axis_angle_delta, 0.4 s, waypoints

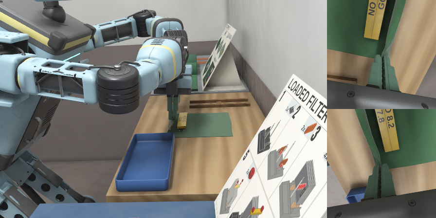R 492 -46 63, -5 1 -100, 100 -1 -5, 2. L 489 149 64, -4 -1 -100, -100 0 4, 2. Base. Camera 598 -1193 413, -11 96 -27, 99 10 -6

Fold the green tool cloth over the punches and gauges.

right position: 5.0 -0.1 -2.8; rotation: -0.01 1.00 0.00 7.4; gripper: 0.1
left position: 5.0 0.1 -2.8; rotation: 0.01 1.00 -0.01 8.0; gripper: 0.0
base: 0.0 0.0 0.0
